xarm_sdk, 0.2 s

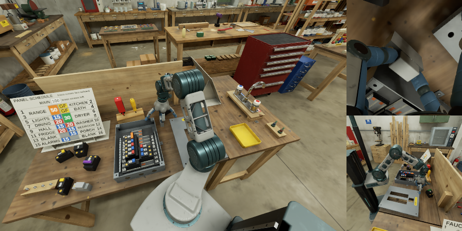R 521 -264 73, 5 9 -99, -88 48 0, 34, tips 0 -26 156, 104 0 153, 0 27 157, -105 0 152. Base. Head -43 46. Camera 0 108 748, 51 -48 -72, -68 -73 0
arm.set_servo_cartesian([520.8, -263.6, 73.5, -179.9, 5.9, -118.9])
arm.set_gripper_position(179)
arm.move_thumb(0.0, -26.0, 156.0)
arm.move_index(104.1, 0.0, 152.7)
arm.move_middle(0.0, 26.7, 156.5)
arm.move_ring(-104.6, 0.0, 152.0)
base.move(0.0, 0.0, 0.0)
head.move(-43.0, 45.8)

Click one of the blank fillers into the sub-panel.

arm.set_servo_cartesian([515.3, -256.9, 117.4, -177.7, 6.4, -118.7])
arm.set_gripper_position(99)
arm.move_thumb(0.0, -8.1, 148.0)
arm.move_index(99.1, 0.0, 155.7)
arm.move_middle(0.0, -0.3, 142.5)
arm.move_ring(-97.6, 0.0, 156.0)
base.move(-0.1, 0.0, 0.0)
head.move(-42.9, 45.8)
